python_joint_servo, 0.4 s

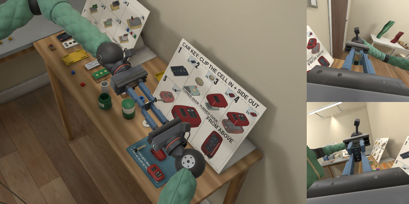R joints 44 47 -33 106 152 -61 115, 717 -167 272, -17 97 18, 98 18 -3, 22. L joints 90 36 -85 114 99 -15 174, 716 -152 298, 17 -97 -18, -98 -18 3, 27. Torso joints 545. Base. Camera 423 -793 1116, 29 58 -76, 90 -43 1
right.servo_j([0.774, 0.814, -0.568, 1.849, 2.653, -1.057, 2.011])
right.gripper.move(0.022)
left.servo_j([1.576, 0.629, -1.486, 1.988, 1.733, -0.255, 3.042])
left.gripper.move(0.027)
torso.move(0.545)
base.move(0.000, 0.000, 0.000)

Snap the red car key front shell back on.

right.servo_j([0.793, 0.819, -0.576, 1.847, 2.592, -1.081, 2.052])
right.gripper.move(0.000)
left.servo_j([1.509, 0.686, -1.384, 2.015, 1.840, -0.359, 2.830])
torso.move(0.544)
